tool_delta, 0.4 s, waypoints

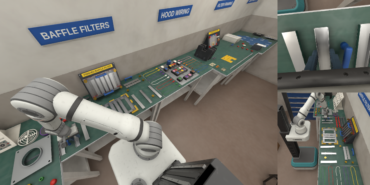R -473 755 185, 0 100 0, -83 0 -55, 29. Base. Camera 769, 0 77 64, 100 0 0

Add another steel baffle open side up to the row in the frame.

R499490472500500500495
